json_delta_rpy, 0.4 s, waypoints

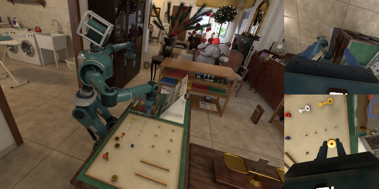R 440 -329 118, 0 1 -100, 39 92 1, 27. L 299 360 240, 0 0 -100, 92 -38 0, 86. Base. Camera 281 -1164 714, 10 88 -47, 99 -7 9

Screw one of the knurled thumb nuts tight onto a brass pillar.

{"right": {"position": {"x": 46.0, "y": 108.2, "z": 13.6}, "rotation": {"roll": 0.0, "pitch": -0.1, "yaw": 24.9}, "grip": 0.00}, "left": {"position": {"x": -0.1, "y": 0.1, "z": -0.1}}}
